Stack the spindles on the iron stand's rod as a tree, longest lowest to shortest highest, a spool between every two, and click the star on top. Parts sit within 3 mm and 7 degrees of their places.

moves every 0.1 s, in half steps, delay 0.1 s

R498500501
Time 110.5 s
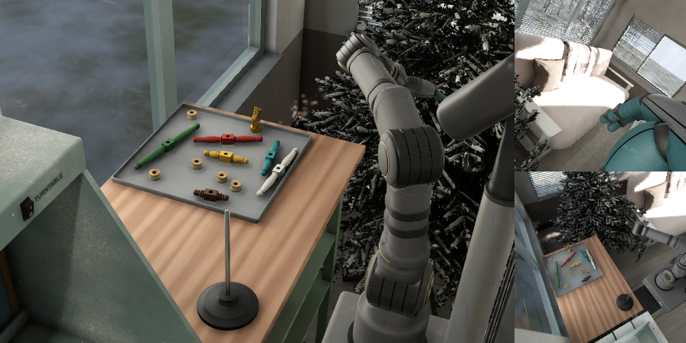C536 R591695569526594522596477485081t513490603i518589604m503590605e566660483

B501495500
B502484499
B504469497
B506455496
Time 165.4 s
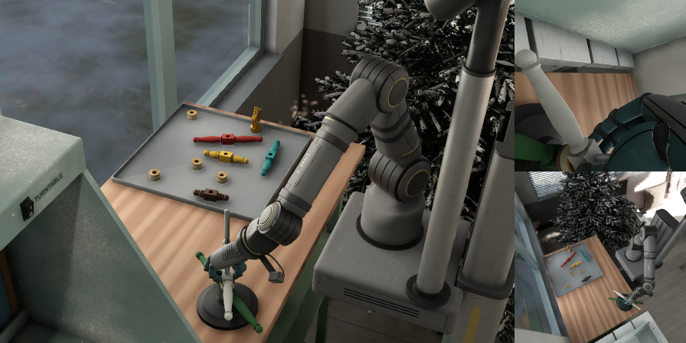C536 R493760515503594535400504497020t512523604i517555605m504555605e562665546

Ri500502500
hold
Ri500502500
hold
Ri500501500
Rm500501500
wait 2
R501480492t501494500i501506500m500506500
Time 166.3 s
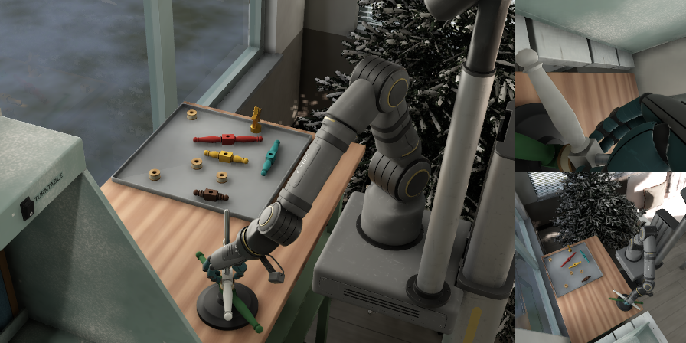C536 R493760515503594535400504497024t512521604i517558605m504558605e562665546

R498458478
R479432465
R453414458i500502500
R417412461
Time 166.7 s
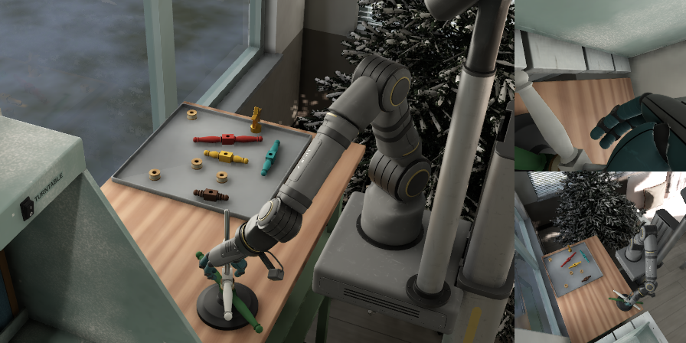C536 R491752511503594535400504497035t513516604i518563605m504564605e562665546

R389420471t500497500i500502500m500502500
R370432492496504501500t500495500i500504500m500504500
R366442519493510501500
R390462561485522504500
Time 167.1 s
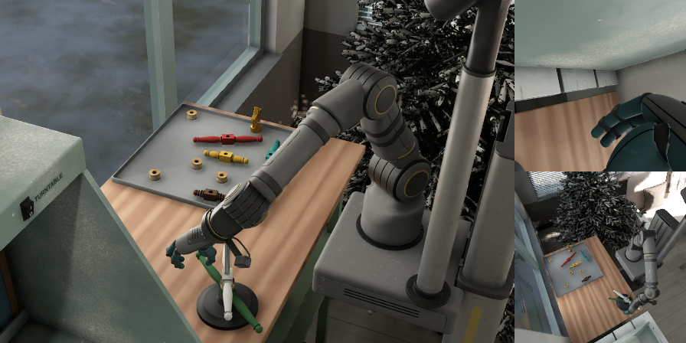C536 R473741508504594534400505499042t513512604i518567605m504567605e554669543

R421482603480532504500
R459504634474538506500
R487518649472542507500
R504528657471544508500
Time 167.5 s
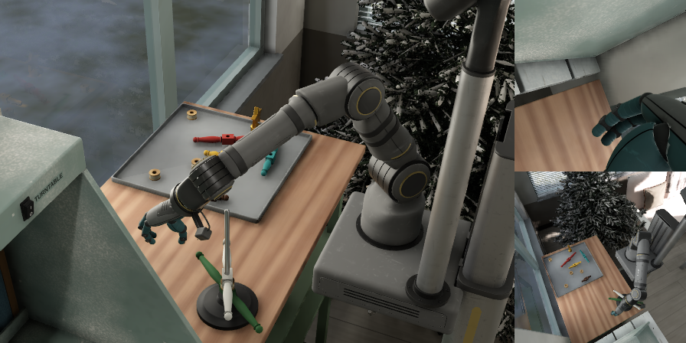C536 R463740525507597521401504516044t513511604i518567605m504568605e552668549

R512532658472544510500
R515534658470544511500
R516534660472544513500
R518534658473546514500
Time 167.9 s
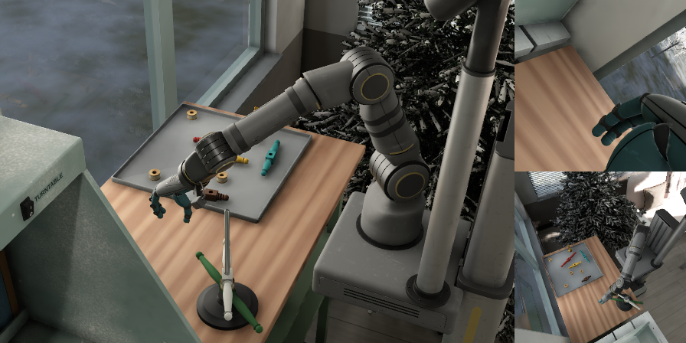C536 R465745548504600505408502539044t513511604i518567605m504568605e558665556

R518536658473546514500
R518536658474544516500
R518536658475544517500
R518534658478544520500
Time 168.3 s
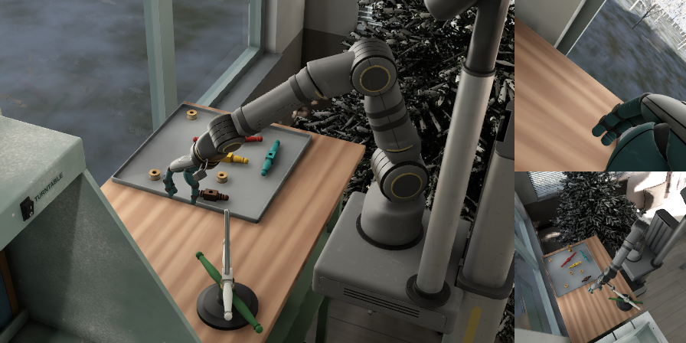C536 R467751572496599490419502559044t513511604i518567605m504568605e560664561

R519536660481544521500
R520536659482544522500
R519536657482544522500
R519536657482546525500
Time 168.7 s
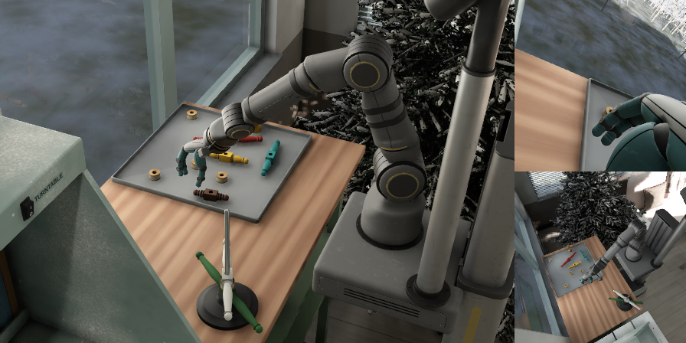C536 R470756596481597482435501576044t513511604i518567605m504568605e558665565

R519536657485546525500
R519536657486544527500
R517538654489542527500
R511546643490538526500
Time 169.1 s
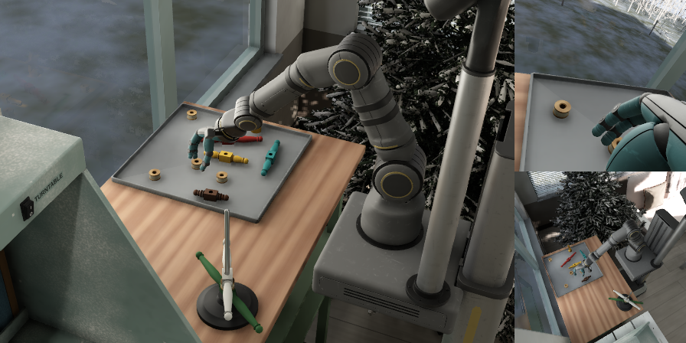C536 R472762619463591481455501589044t513511604i518567605m504568605e552668573

R504554626492534522500
R496556593494524515500
R492552563498516510500
R492536535
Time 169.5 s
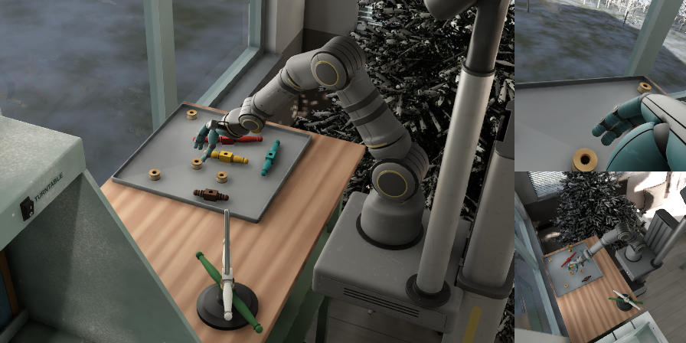C536 R472770636452586484469501595044t513511604i518567605m504568605e545675581

hold
R497508505
hold
hold
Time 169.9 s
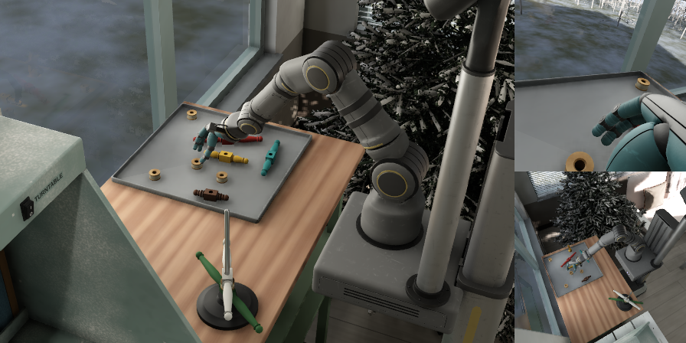C536 R471772638451586485470500596044t513511604i518567605m504568605e543677582

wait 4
R502500499
hold
hold
hold
R494514499
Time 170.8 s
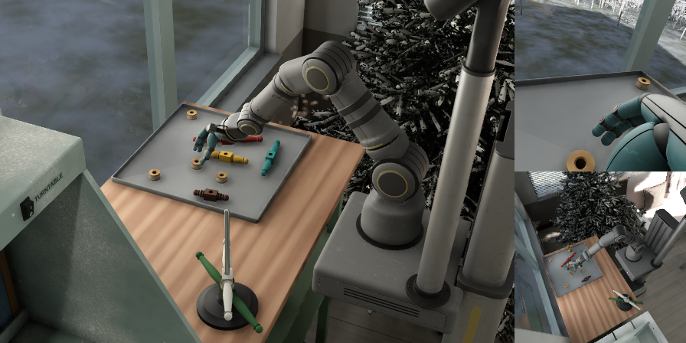C536 R471773638451586485470500595044t513511604i518567605m504568605e542677582

R489526499t500504500i500497500m500498500
R487536497i500498500m500499500
R489536499t501514499i500492499m500496500
R493526501t500501500i500499500m500499500
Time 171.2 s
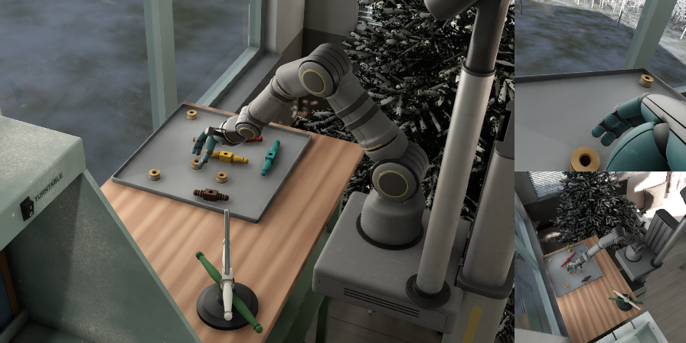C536 R470776637451586485470500595040t513514604i518565605m504567605e539680582

Rt500510499i500493499m500496500
Rt499496500i500502500m500499500
Rt499500500i500498500m500498500
Rt500501501i500497501m500493501
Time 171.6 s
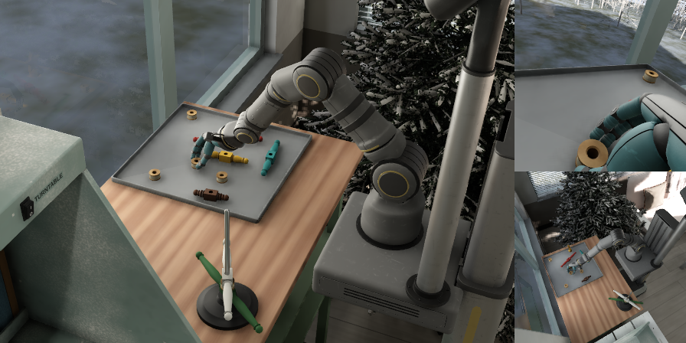C536 R469779637451586485470500596031t513519604i518561605m504564605e538682582

Rm500489501
Ri500495500
Rt500504500i500495500m500494500
Rt500506499i500495499m500499499
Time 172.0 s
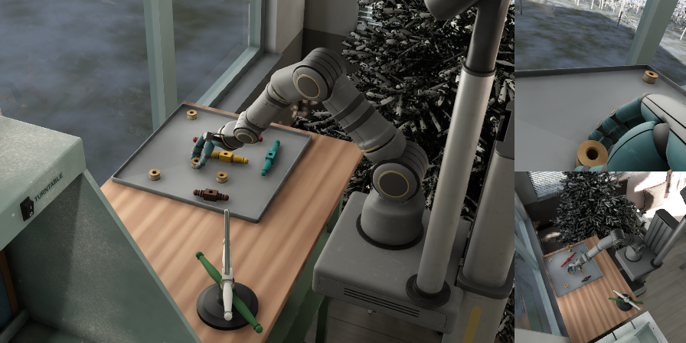C536 R469778638451586485470499596024t513520605i518557606m504557606e538682582

Rt501518495i499490497m500496498
Rt503528489i499484494m500492496
R502504499t503528488i499483493m500490496
Rt503528488i499481493m500489496
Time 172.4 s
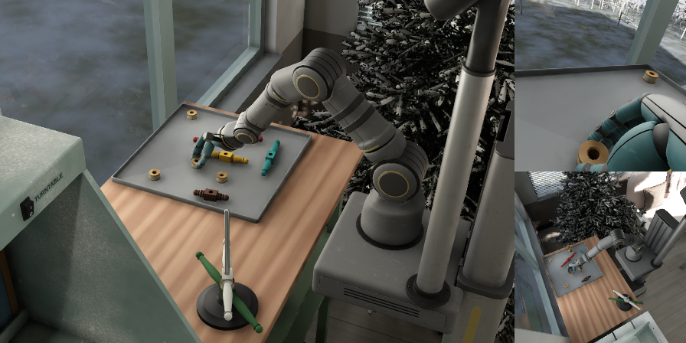C536 R469779637451586485470499595020t513524604i518555605m504557605e538682582

Rt503527489
hold
hold
R502480499t502525491i499483494m500490497
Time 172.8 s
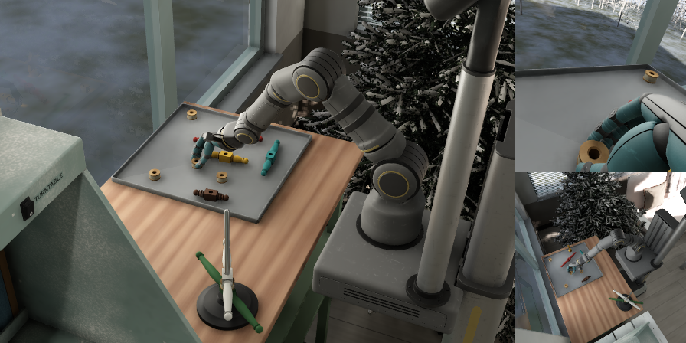C536 R469779637451586485470499595020t513524604i518555605m504557605e538682582

R502456496499498498500t502524491
R505424481500490500500t502521493i499486495m500491497
R508406460500480500500t501515495i500489497m500493498
R515408436500468500500t501515496i500490497m500494498
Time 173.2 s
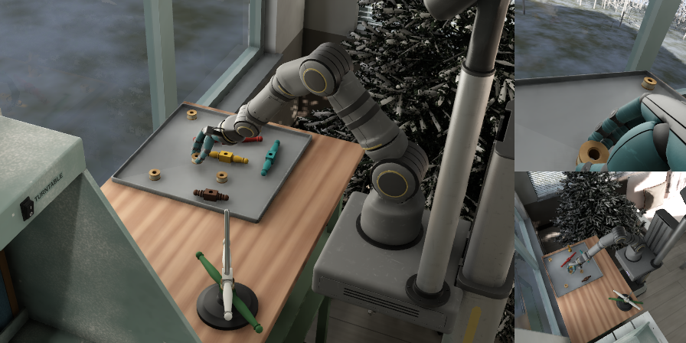C536 R469770635452586483467500594020t513523604i517555605m504556605e544676582

R519420418500458500500t501516495
R518436411500454500500t501519494i499488496m500493498
R518446414500454500500t502522492i499486495m500492497
R516454418500456500500t502524491i499484494m500491497
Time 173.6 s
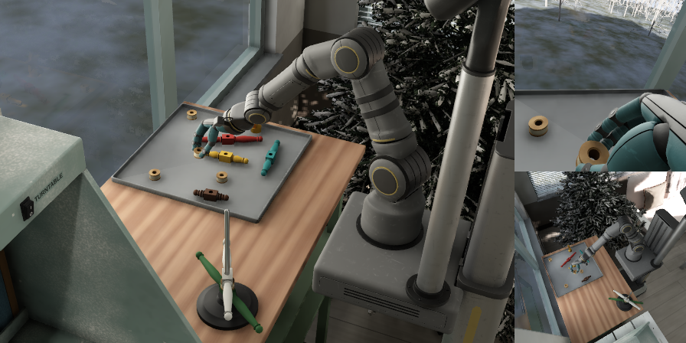C536 R472759622457586473447500585020t513523604i517555605m503556605e560669585

R515458423500460500500
R513456427501462502500t502525491m501491497
R514454425501462502500
R514448416500456503500e600548589
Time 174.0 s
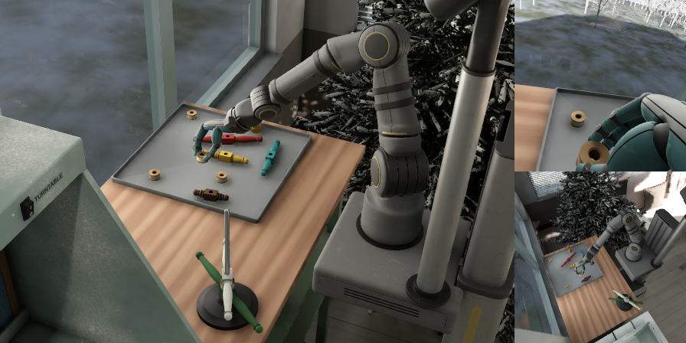C536 R475754609464586465431501572020t513523604i517555605m503556605e574669594

R515440408500452503500e597564594
R517434401500448503500t502524492i500485495
R518432398500446503500
R521434396500446503500t502523492
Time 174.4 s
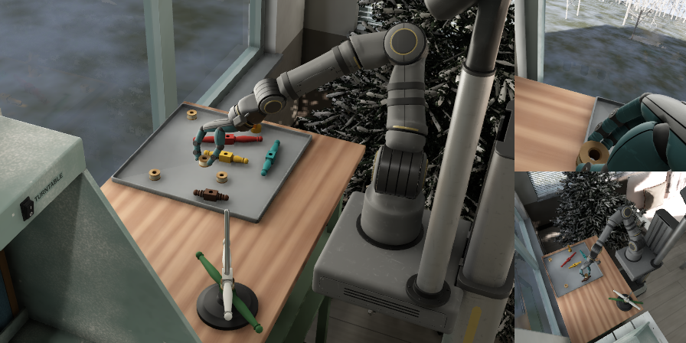C536 R478745594474587457415500552020t513523604i518555605m504556605e587678606

R520438394498446501500t502522492i499486495
R521440393498446501500t501521493i499487496m500492497
R520440391498446501500t501520493
R521442393498446501500
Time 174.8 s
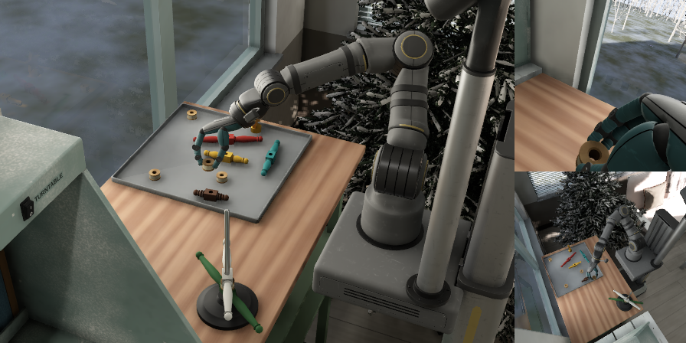C536 R481736577486586452403499526020t512523604i518555605m503556605e589687614

R520442391500446500500
R518442392499446498500e449536526
R520442391499446498500
R518442392497446500500
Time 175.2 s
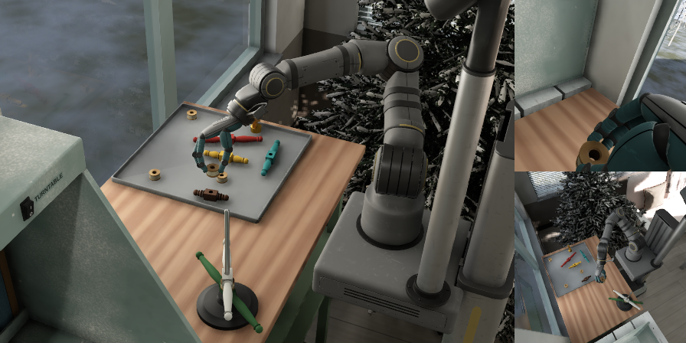C536 R485727560501586450400499497020t512523604i518555605m503556605e583692618

R520442391498446501500
R520442391498446501500
R520444391500446500500
R520444391500446500500
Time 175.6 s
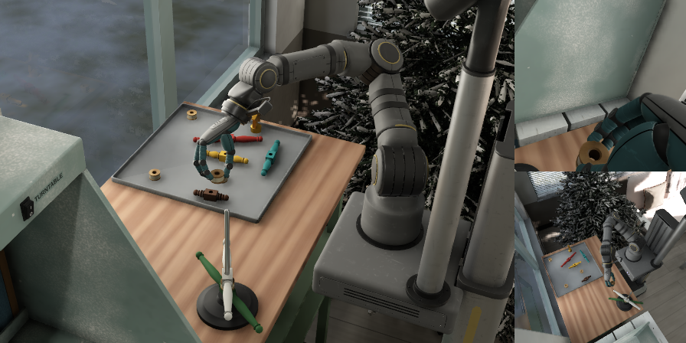C536 R488718543515586452405499469020t512523604i518555605m503556605e571693617

R520450388500448500500
R522462384500450500500t502518494i499489496m501493497e406500463
R523478389498456501500t501514496i499491497m501494498
R518494405497464500500
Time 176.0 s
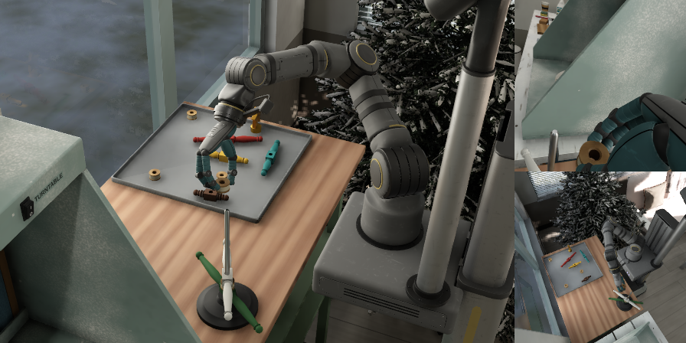C536 R492711526527587458417499444020t512523604i518555605m504556605e556693612

R514504432497476500500t501516495i500490497m500494498
R508506460t501517495
Rt502518494i500489497m500493498
Ri499489497
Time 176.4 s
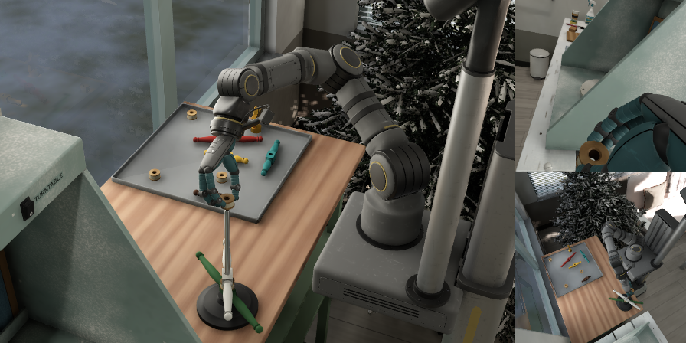C536 R494712517532586460423499436020t512523604i518555605m504557605e550693609

hold
hold
R500506500505500503500
R500514500508500507500
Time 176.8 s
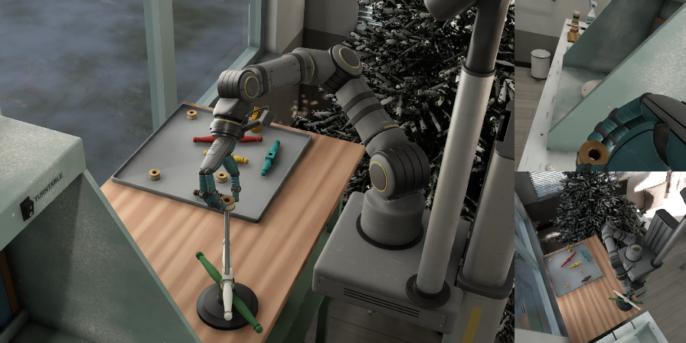C536 R494712517532586461423499436020t513523604i518555605m504557606e550693609

R500520500508500507500
R500526500t501516495
R498540501
R498558501
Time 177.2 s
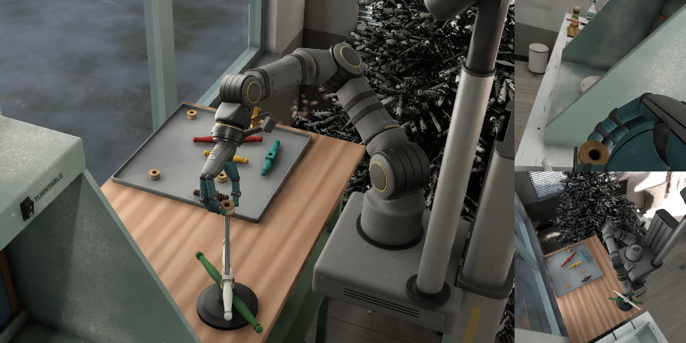C536 R494716517529588464423499436020t513523604i518555605m504557606e551692609

R498584501
R500608503
R501626502e493534516
R501634502e489538514
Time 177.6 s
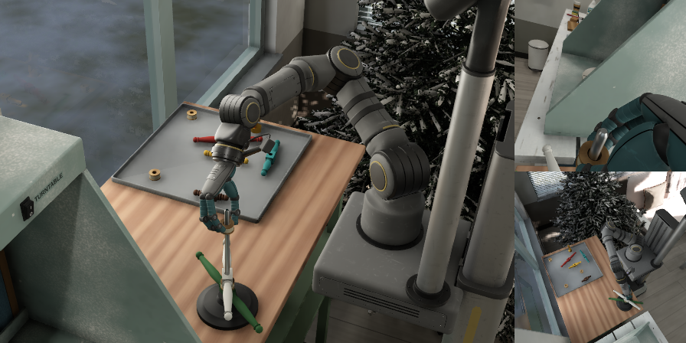C536 R493731517529588464423499436020t513523604i518555605m504556606e551696611

R501630502t501518494
R501620502
R501598502t502520494i499487496m500492497
R501572502t501516496i499490497m500494498
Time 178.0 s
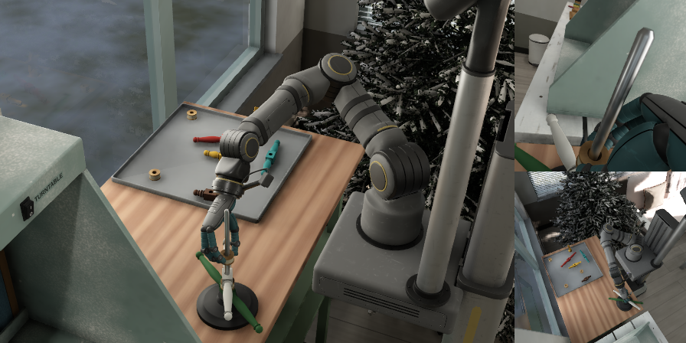C536 R493750517529588463423499436020t513523604i518555605m504556606e548701612

R501542502t500505499i500496499m500498499
Rt500499500i500501500m500501500
R501508502t500499500i500502500m500502500
Rt500499500i500502500m500502500
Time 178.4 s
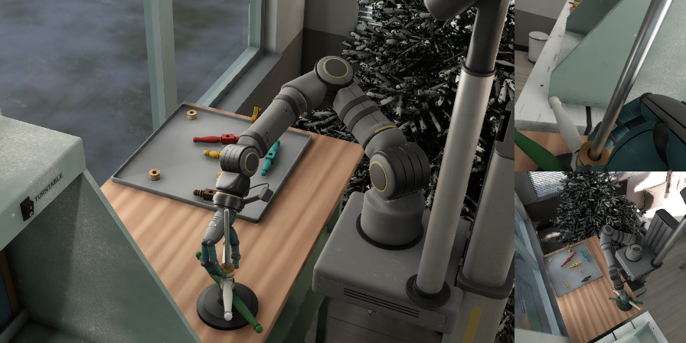C536 R494756517529588463423499436024t513521604i518557605m503558606e548702612

Rt500498500i500502500m500502500
Rt500496500i500505500m500504500
Ri500504500
Rm500502500
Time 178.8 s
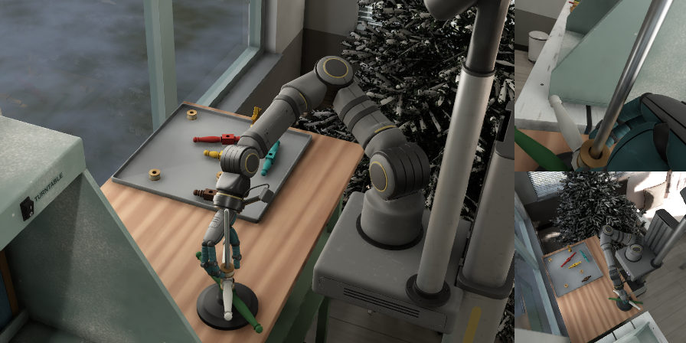C536 R494756517529588464423499436031t512518604i518561606m503562606e548702612

hold
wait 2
R489484512t500495500i500505500m500505500
R480468526499502498500t500494500i500506500m500506500
R472454554495508497500
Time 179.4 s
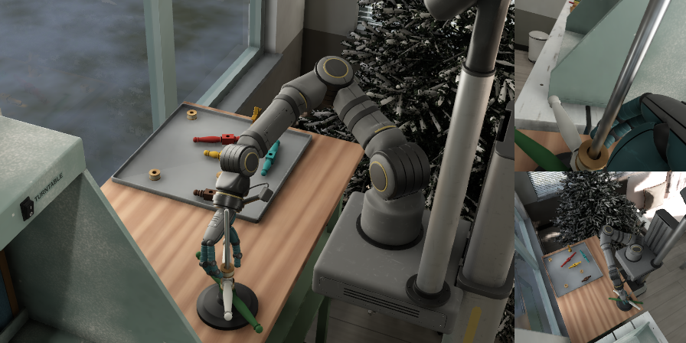C536 R492754518529588463423499436039t512514604i518565606m503566606e548702613

R470454581492518493500
R478468597487528490500e565526545
R489486607484536490500t500502500i500498500m500497500
R499502607480542488500t501506500i500497500
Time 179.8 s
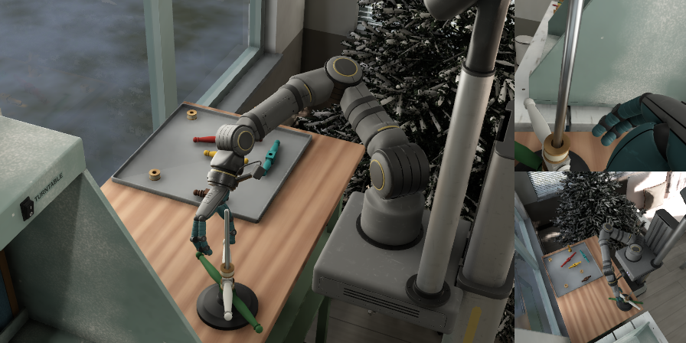C536 R489749531528585455416499446043t512512604i518567606m503568606e557705618

R503510606477544488500t500502500i500498500
R505514601476544489500
R504514600474542490500t500499500
R505514599472542491500
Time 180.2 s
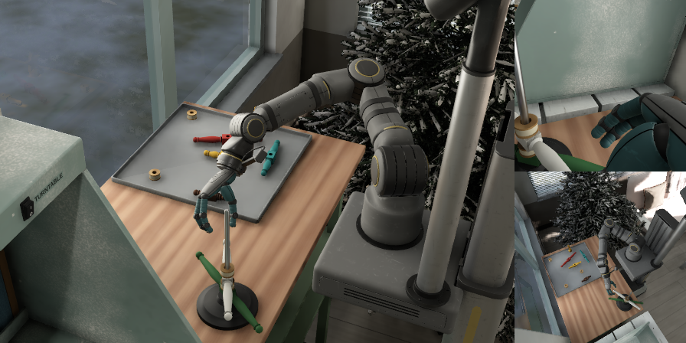C536 R489750546520577439405498467039t513514604i518565606m503565606e572710624

R505514599472542491500e594544517
R507514600472544494500e596546510
R507514600473544496500e589544502
R507516600475544497500e591544498
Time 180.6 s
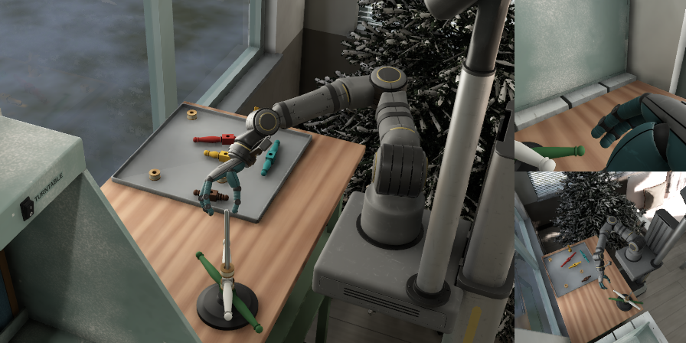C536 R490752561507566425400499490039t513514605i518565606m503565606e586717626

R507516600476544499500
R506516603477546500500
R508516605480546501500
R507516607484548503500
